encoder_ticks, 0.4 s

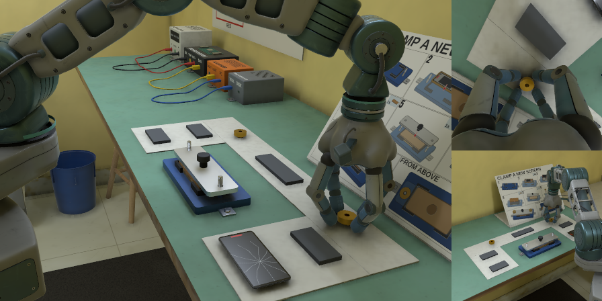R joints -22 70 51 63 2 67 -110, 528 -315 22, 0 0 -100, 50 86 0, 38, tips 0 -29 157, 28 0 157, 0 29 157, -29 0 157. Torso joints 557. Base. Camera -73 -592 387, 69 61 -39, 67 -74 2
1802,2844,2626,2769,2068,2806,798,38,0,-29,157,28,0,157,0,29,157,-29,0,157,557,0,0,2048

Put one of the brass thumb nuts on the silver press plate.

1802,2844,2626,2769,2068,2806,798,23,0,-20,158,21,0,157,0,20,157,-20,0,157,557,0,0,2048
